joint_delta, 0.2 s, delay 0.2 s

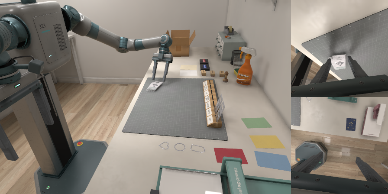R joints 13 111 -20 128 -77 73 -150, 366 -506 242, 0 0 -100, 0 -100 0, 128. L joints 35 46 -28 86 88 -97 98, 567 329 38, -13 -55 -83, 97 -23 -1, 64. Torso joints 692. Base. Camera 773 -828 564, -22 84 -49, 97 22 -7

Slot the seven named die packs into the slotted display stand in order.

R500500500500500500500500 L501490496466506496454500 B500500500
